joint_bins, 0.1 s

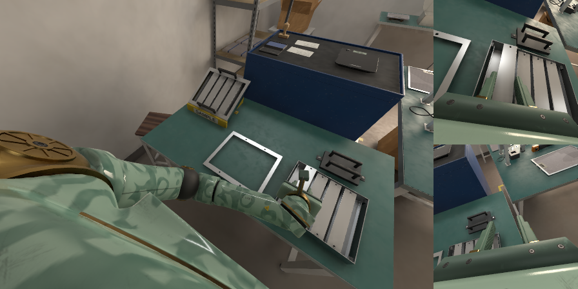R joints 29 60 -24 131 49 -91 -96, 527 -339 230, 80 -13 -58, -16 -99 0, 46. L joints 40 2 -74 92 8 -92 -75, 494 -77 49, 80 -12 -59, -8 -99 10, 37. Torso joints 295. Base. Head 35 52. Camera 145 43 574, 50 35 -79, 57 -82 0

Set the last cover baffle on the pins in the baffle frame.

128 128 128 128 128 128 128 106 128 130 128 128 126 134 131 63 128 128 128 128 128 128
